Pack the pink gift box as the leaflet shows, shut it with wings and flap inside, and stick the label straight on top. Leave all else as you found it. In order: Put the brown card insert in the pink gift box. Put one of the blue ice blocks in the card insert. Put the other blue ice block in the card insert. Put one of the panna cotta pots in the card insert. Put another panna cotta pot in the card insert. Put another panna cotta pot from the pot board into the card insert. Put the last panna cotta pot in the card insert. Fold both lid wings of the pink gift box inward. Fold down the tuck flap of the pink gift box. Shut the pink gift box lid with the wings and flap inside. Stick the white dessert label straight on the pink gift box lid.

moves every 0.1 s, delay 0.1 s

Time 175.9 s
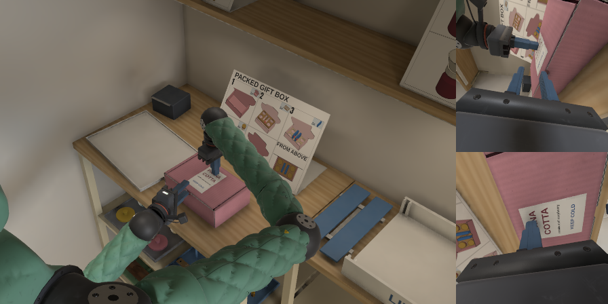C541 R493788558500600500429500430000e542733441 L470781535550512586491599492032e356818405

R497493498 L476482477e482502491
R494488495 L482486483e487501495
R488490489 L490492490
R484496483 L496496496
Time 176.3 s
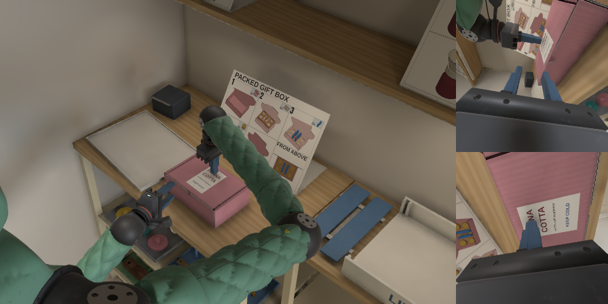C541 R491786556500600500429500430000e542732441 L459774524550512586491599491040e347819399

R485501485
R490505491
R494507495
R497507498
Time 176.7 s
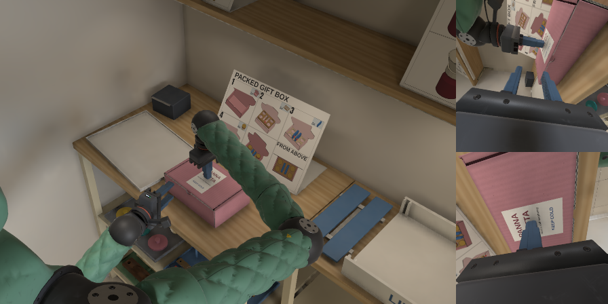C541 R486787552500600501429500430000e543734439 L459774524550512586491599491040e347819399

R499503499
R499500499
R497495497
R494489494
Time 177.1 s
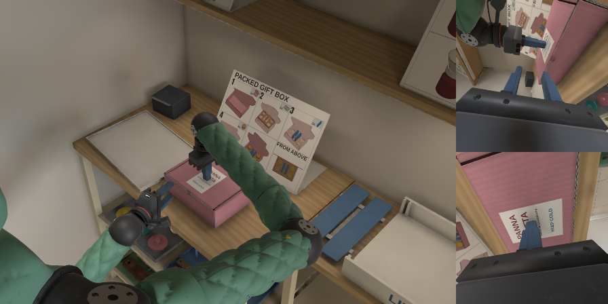C541 R486788551500600500429500430000e543735438 L459774524549512586491599491040e347819399

R488489489
R483495484
R484501484
R489504489
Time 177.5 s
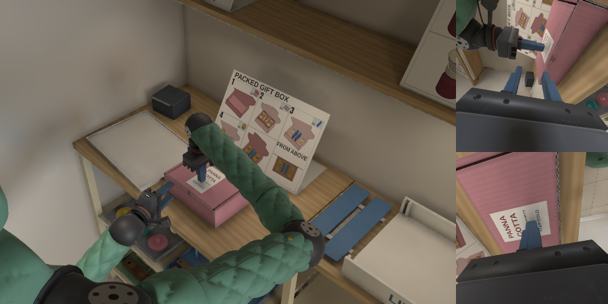C541 R481786546500600501429500430000e544735437 L459774524550512586491599492040e347819399

R494507495e497503502
R497507498
R498503500
hold
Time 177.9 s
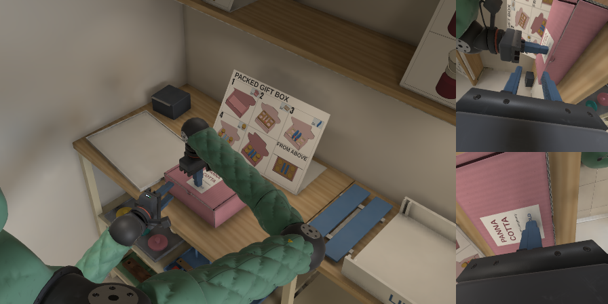C541 R479788544500600500429500430000e544737436 L459774524549512586491599491040e347819399

R499494500
R499484500500500500514
R500473501
R502466503500500500532
